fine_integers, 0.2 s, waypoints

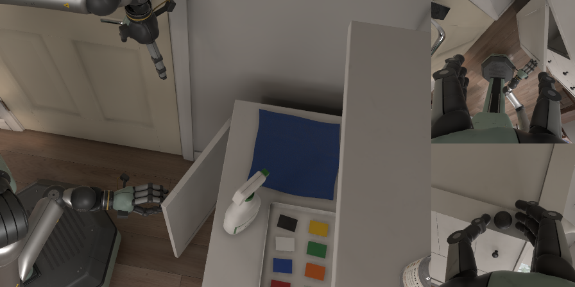R 422 -275 679, 81 -55 -22, 33 11 94, 44, tips 0 -32 144, 23 30 147, 0 30 147, -23 30 146. L 563 -44 1082, 0 0 -100, 0 -100 0, 126, tips 0 76 145, 23 -74 147, 0 -74 147, -23 -74 147. Camera 281 -706 2060, 26 33 -91, 82 -58 3
42202,-27512,67871,14708,10708,4915,4401,0,-3198,14450,2303,2972,14662,0,2973,14666,-2303,3015,14644,56338,-4416,108205,-31393,4,35,12610,0,7575,14485,2303,-7409,14653,0,-7409,14653,-2303,-7409,14653

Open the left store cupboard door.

40522,-27229,68314,14559,11159,5291,4577,0,-3298,14450,2303,3072,14662,0,3073,14666,-2303,3116,14644,56382,-4396,108193,-31402,3,19,12610,0,7575,14485,2303,-7409,14653,0,-7409,14653,-2303,-7409,14653
